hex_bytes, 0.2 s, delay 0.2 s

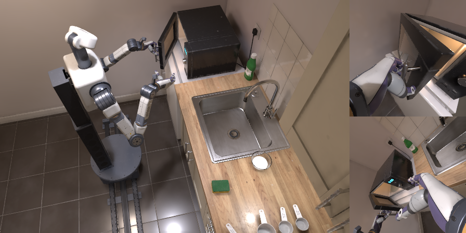R -101 1253 1228, -7 16 98, 95 31 2, 96, tips 15 -12 123, 21 106 124, 4 106 125, -13 107 122, -28 104 102. L -166 1394 1599, 71 68 -18, -25 0 -97, 46, tips 15 -17 124, 21 -77 125, 4 -77 125, -12 -78 122, -27 -80 109. Base. Camera 1497, -2 82 58, 100 3 0

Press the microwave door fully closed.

80080080080080080000080080080080080080080080080080080080080080080095180797388080E7A386E800800800800800800800800800800800800800800800800800800
